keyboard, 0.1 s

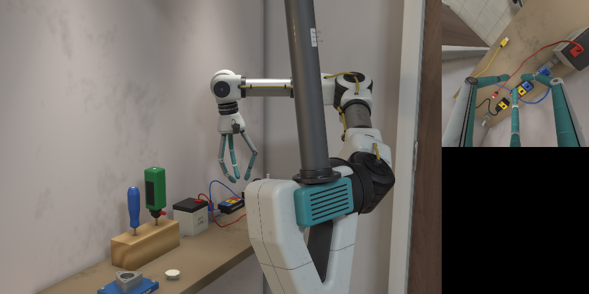R 49 458 1623, 14 99 3, -94 13 33, 31, tips 0 -22 200, 19 11 199, -19 11 200. Base. Camera 590, 0 22 98, 100 2 0

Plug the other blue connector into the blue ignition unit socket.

> d15 f3 w11 k1 q2 l3 x1
